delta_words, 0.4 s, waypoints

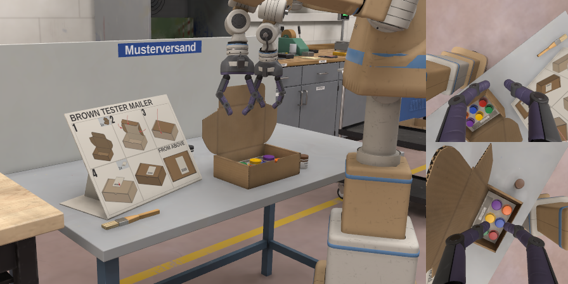R 188 307 1695, 7 98 16, 92 0 -40, 24, tips 0 -21 146, 0 20 147. L 71 274 1413, 2 99 -17, -99 0 -11, 25, tips 0 21 146, 0 -21 146. Base. Camera 548, 0 25 97, 100 -2 0

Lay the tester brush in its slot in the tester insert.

R near 1 tipaway 0 open 1t500500500i500500500 L near 1 tipaway 0 open 1t500500500i500500500 B500569362
